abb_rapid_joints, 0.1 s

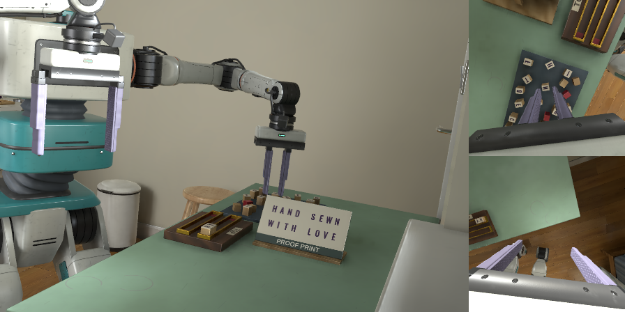R joints 111 37 -91 105 -71 97 -111, 417 -141 227, 0 0 -100, 0 -100 0, 128. L joints 92 96 -96 111 -91 86 -23, 333 488 73, 0 -1 -100, -62 -78 0, 30. Torso joints 299. Base. Camera 1331 -632 418, -71 68 -17, 68 73 11
T_ROB_R: MoveAbsJ [110.6,37.0,-90.9,104.9,-71.0,96.7,-111.0], vmax, fine, tool0;
T_ROB_R: g_MoveTo 128.0;
T_ROB_L: MoveAbsJ [92.1,95.6,-96.1,111.3,-91.3,86.2,-22.7], vmax, fine, tool0;
T_ROB_L: g_MoveTo 29.8;
Set_torso [298.9];
Set_base [0.0,0.0,0.0];

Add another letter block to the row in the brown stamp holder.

T_ROB_R: MoveAbsJ [110.6,37.0,-90.9,105.0,-71.0,96.7,-110.9], vmax, fine, tool0;
T_ROB_L: MoveAbsJ [91.2,96.0,-96.7,111.2,-92.3,84.7,-22.5], vmax, fine, tool0;
Set_base [0.1,0.0,0.0];
